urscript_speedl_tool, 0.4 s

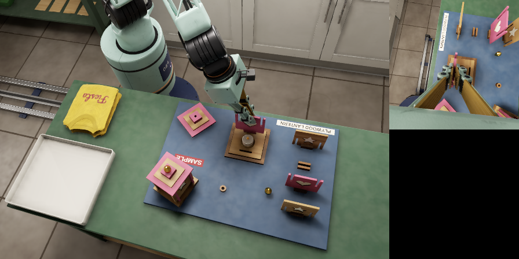R 58 962 555, 33 94 -10, -28 0 -96, 5. Camera 1103, -11 87 47, 99 13 0

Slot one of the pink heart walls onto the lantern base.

speedl(in_tool([-0.002, -0.001, 0.014, 0.00, 0.00, 0.00]), a=5)
rq_move(255)
